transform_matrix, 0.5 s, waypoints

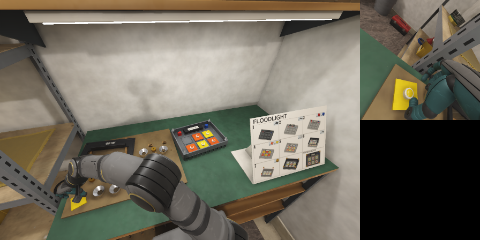R 382 452 38, 0 0 -100, 26 96 0, 24, tips 13 14 91, 14 65 91, 5 37 62. Base. Camera 21 133 619, 75 -25 -62, -31 -95 0
matrix: -0.965 0.263 0.000 0.382 0.263 0.965 -0.003 0.452 -0.001 -0.003 -1.000 0.038; gripper: 0.024; thumb: 0.013 0.014 0.091; index: 0.014 0.065 0.091; middle: 0.005 0.037 0.062
base: 0.000 0.000 0.000

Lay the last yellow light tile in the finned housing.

matrix: -0.965 0.262 0.000 0.380 0.262 0.965 -0.003 0.449 -0.001 -0.003 -1.000 0.012; gripper: 0.015; thumb: 0.014 0.019 0.090; index: 0.014 0.055 0.091
